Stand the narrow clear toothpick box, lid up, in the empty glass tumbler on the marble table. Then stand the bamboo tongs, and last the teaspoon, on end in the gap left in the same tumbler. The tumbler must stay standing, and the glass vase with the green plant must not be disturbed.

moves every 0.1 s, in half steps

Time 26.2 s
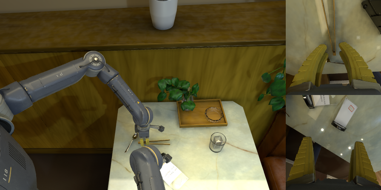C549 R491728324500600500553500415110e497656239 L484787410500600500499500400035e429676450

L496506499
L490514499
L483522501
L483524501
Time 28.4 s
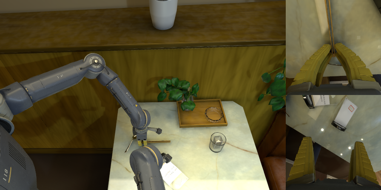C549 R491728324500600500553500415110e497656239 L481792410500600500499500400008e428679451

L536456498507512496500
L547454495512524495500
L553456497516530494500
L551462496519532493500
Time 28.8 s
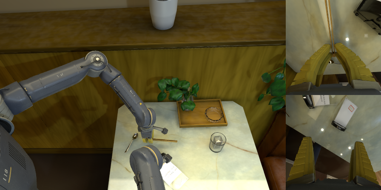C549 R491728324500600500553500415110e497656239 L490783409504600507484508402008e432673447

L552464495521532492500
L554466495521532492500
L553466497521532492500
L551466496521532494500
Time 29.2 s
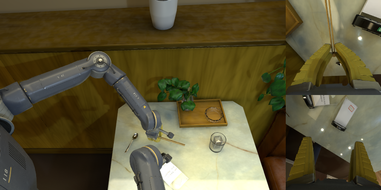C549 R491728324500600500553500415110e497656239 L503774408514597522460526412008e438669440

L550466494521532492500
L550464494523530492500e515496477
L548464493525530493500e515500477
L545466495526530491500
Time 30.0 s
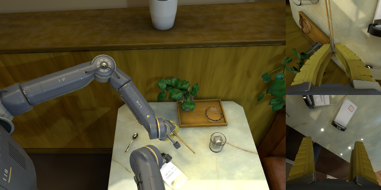C549 R491728324500600500553500415110e497656239 L523759406539581543434557452008e446664428

L544466492528526491500e509512484
L544468492528526491500
L542468492528526490500
L543466490528526490500
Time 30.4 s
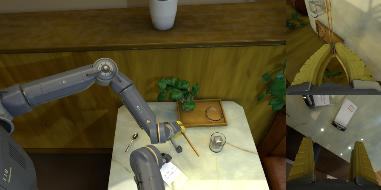C549 R491728324500600500553500415110e497656239 L533752404553568550431569478008e448665424

L542468492528526490500e505514491
L542468492528526491500e501520496
L542468492528526490500
L543468490528526490500
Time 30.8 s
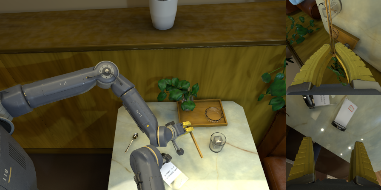C549 R491728324500600500553500415110e497656239 L542745402567554552434575507008e449667421

L541470489529524492500e502514492
L540470493529524492500e501518496
L540472493529524492500e503508490
L541472489529524492500e502510492
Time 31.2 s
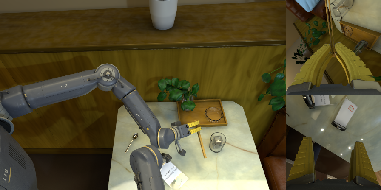C549 R491728324500600500553500415110e497656239 L551739400578539549442574534008e450669419

L541474489531524495500e501518496
L538476491531524495500e498522499
L538476491531524493500e499520498
L538478491531522495500e502510492
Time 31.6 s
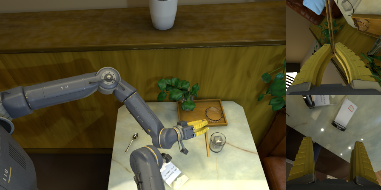C549 R491728324500600500553500415110e497656239 L559734398587525542453565560008e450673418

L538480491532522497500e502514492
L536480490532520497500e502514492
L534484491535520496500e500520494
L534486489534520498500e501516490
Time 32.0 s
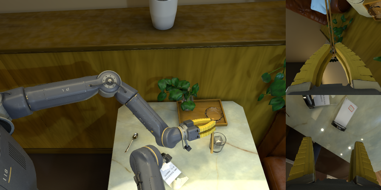C549 R491728324500600500553500415110e497656239 L566730396593514535463550578008e451676416

L534488489534518498500e501520490
L534488491534516498500e502518486
L534490491535516500500e502518486
L534490491535516500500e502514486
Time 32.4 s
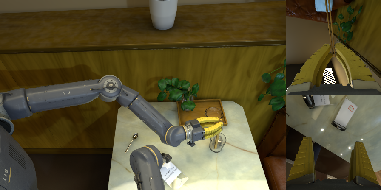C549 R491728324500600500553500415110e497656239 L574727394596506526474528592008e451679413

L532490491534516498500e502518486
L532492491534516498500e503516482
L532496491534516500500e504516478
L528506491531514501500e503522476
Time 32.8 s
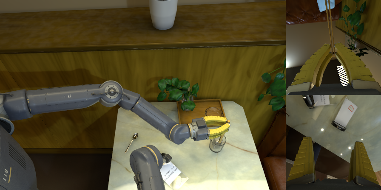C549 R491728324500600500553500415110e497656239 L581726392599500515485503599008e452683409

L516524494521508500500e501532477
L507532498e496538480
L501524498
L500508500500500500500
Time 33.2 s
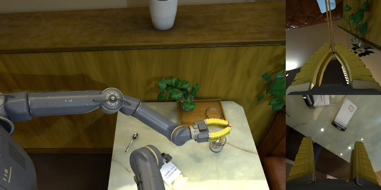C549 R491728324500600500553500415110e497656239 L583731391599498511489494599008e452690404

hold
hold
hold
L500510500500502500500
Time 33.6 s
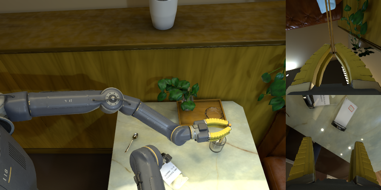C549 R491728324500600500553500415110e497656239 L583731391599498511489494599008e452690404

L500522500499504502500
L500530500498504499500
L498530501
L493540504499500498500
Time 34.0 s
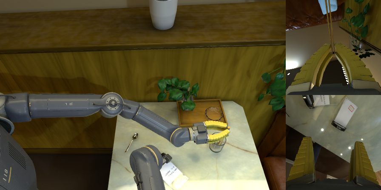C549 R491728324500600500553500415110e497656239 L583737391600498509491494599008e451694402

L490546505499500496500
L488552505499500496500
L490550505499500496500
L492544506
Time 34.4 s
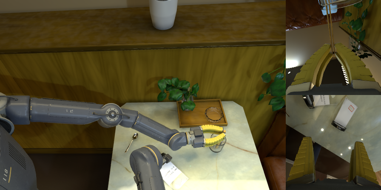C549 R491728324500600500553500415110e497656239 L581748393600495508492495600008e449705395

L493534502499500498500
L495524503
L498518501
L499508502500498500500
